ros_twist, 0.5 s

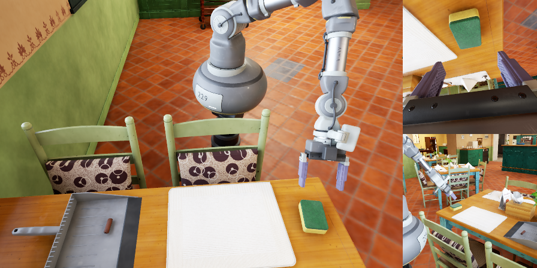R 294 540 128, 48 33 -81, -56 83 0, 94. Camera 844 577 726, -55 -49 -67, -66 75 -2

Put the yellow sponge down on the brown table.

finished: true
